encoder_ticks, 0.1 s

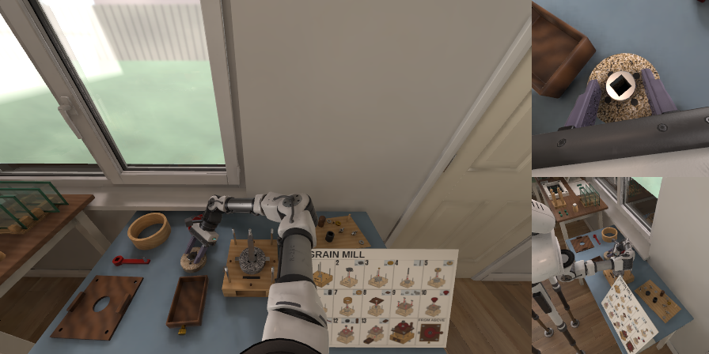R joints 6 85 -115 77 -39 65 -102, 594 371 41, -62 34 -71, 48 88 0, 52. Torso joints 675. Base. Camera 256 16 721, 79 15 -60, 18 -98 0
2115,3019,742,2927,1602,2789,892,52,675,0,0,2048

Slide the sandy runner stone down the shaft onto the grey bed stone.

2115,3019,742,2927,1602,2788,891,12,675,0,0,2048
